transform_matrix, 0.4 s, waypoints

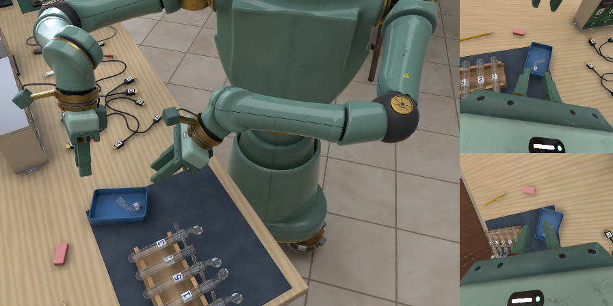R 556 -346 968, 35 -4 -93, -74 -63 -25, 28. L 509 -221 920, 30 -68 -67, -94 -31 -11, 27. Camera 957 13 1527, -65 -12 -75, -19 98 0
right matrix: 0.575 -0.738 0.354 0.556 -0.780 -0.625 -0.037 -0.346 0.249 -0.255 -0.935 0.968; gripper: 0.028
left matrix: 0.136 -0.945 0.298 0.509 -0.666 -0.310 -0.679 -0.221 0.733 -0.106 -0.671 0.920; gripper: 0.027

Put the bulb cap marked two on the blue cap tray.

right matrix: 0.583 -0.732 0.353 0.556 -0.775 -0.632 -0.031 -0.346 0.246 -0.255 -0.935 0.968
left matrix: 0.136 -0.947 0.292 0.492 -0.669 -0.306 -0.678 -0.187 0.731 -0.103 -0.675 0.960
